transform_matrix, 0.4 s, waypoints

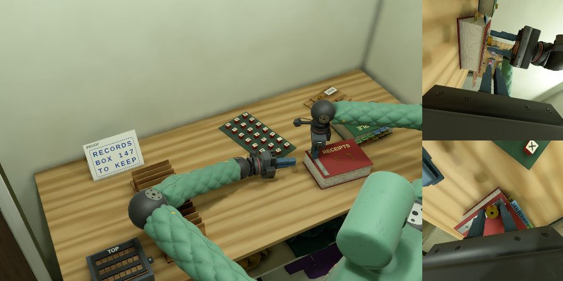R 548 -473 92, 0 0 -100, 66 -75 0, 33. L 569 -362 103, -56 -83 0, 1 0 100, 7. Base. Camera -101 680 1388, 52 -49 -70, -68 -73 -1
right matrix: 0.751 0.660 -0.003 0.548 0.660 -0.751 0.001 -0.473 -0.001 -0.002 -1.000 0.092; gripper: 0.033
left matrix: 0.829 0.008 -0.559 0.569 -0.559 -0.002 -0.829 -0.362 -0.008 1.000 0.002 0.103; gripper: 0.007
base: 0.000 0.000 0.000

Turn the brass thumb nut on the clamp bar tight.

right matrix: -0.015 1.000 -0.004 0.549 1.000 0.015 0.000 -0.473 0.000 -0.004 -1.000 0.092
left matrix: 0.829 0.008 -0.559 0.569 -0.559 -0.003 -0.829 -0.362 -0.008 1.000 0.002 0.103; gripper: 0.008
